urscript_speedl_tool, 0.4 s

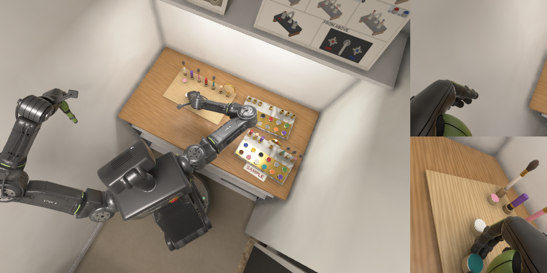R -88 1271 657, 0 100 1, -28 -1 96, 24, tips 15 28 124, 23 66 125, 6 67 125, -10 40 63, -21 40 57. L -523 769 378, 0 100 0, 47 0 -88, 96, tips 15 12 123, 21 -106 124, 4 -106 125, -13 -107 122, -28 -104 102. Base. Camera 1304, 0 95 32, 100 0 0

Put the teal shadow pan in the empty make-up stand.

speedl(in_tool([-0.080, -0.054, -0.101, 0.01, 0.00, 0.15]), a=5) # right
rq_move(233) # right
set_thumb([-0.001, 0.003, -0.001]) # right
set_index([0.001, -0.006, -0.001]) # right
set_middle([0.000, -0.005, 0.000]) # right
set_ring([0.000, 0.000, -0.009]) # right
set_little([-0.001, -0.001, -0.004]) # right
speedl(in_tool([0.000, -0.001, 0.000, 0.00, 0.00, 0.00]), a=5) # left
rq_move(0) # left
set_thumb([0.000, 0.000, 0.000]) # left
set_index([0.000, 0.000, 0.000]) # left
set_middle([0.000, 0.000, 0.000]) # left
set_ring([0.000, 0.000, 0.000]) # left
set_little([0.000, 0.000, 0.000]) # left
set_base([0.000, 0.000, 0.000])
